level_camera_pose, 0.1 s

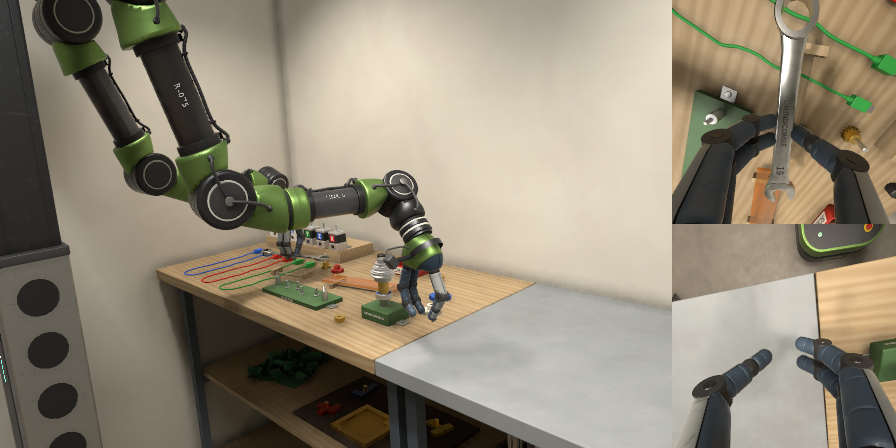R 143 405 1051, -1 100 0, -58 -1 82, 25, tips 0 -22 145, 12 21 147, -12 21 147. L -158 421 1630, 0 100 -1, 51 1 86, 13, tips 0 15 145, 12 -15 146, -12 -15 146. Base. Camera 498, -2 20 98, 100 8 0
R536601513499600500442499582025t500500500i500500500m500500500 L461605658500600499551501586013t500500500i500500500m500500500 B500500500

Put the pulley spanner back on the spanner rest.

R536601513499600500442500582025i500499499 L458613665500600499552501585000t500468483i500530484m500530484
